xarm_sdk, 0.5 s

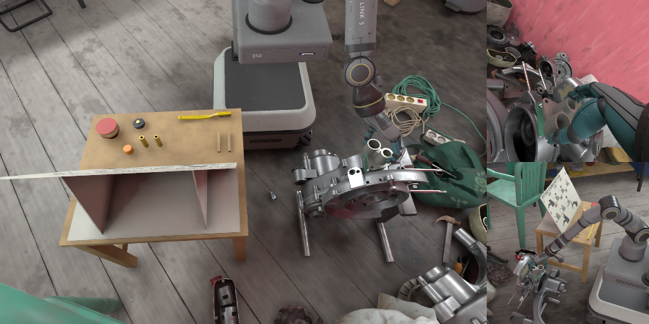R 521 249 485, 15 9 -99, 82 55 17, 60, tips 11 3 105, 21 75 105, 5 77 105. Base. Camera 881 -108 1099, -48 1 -88, 4 100 -1
arm.set_servo_cartesian([521.4, 248.8, 484.7, 170.2, 0.5, 123.8])
arm.set_gripper_position(637)
arm.move_thumb(11.2, 3.0, 104.6)
arm.move_index(21.1, 75.1, 105.2)
arm.move_middle(4.8, 76.8, 105.1)
base.move(0.0, 0.0, 0.0)

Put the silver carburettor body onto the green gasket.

arm.set_servo_cartesian([521.8, 248.5, 479.4, 170.2, 0.6, 123.5])
arm.set_gripper_position(480)
arm.move_thumb(15.5, 51.8, 90.7)
arm.move_index(16.5, 48.0, 101.2)
arm.move_middle(6.9, 52.5, 100.1)
base.move(-0.2, 0.0, 0.0)
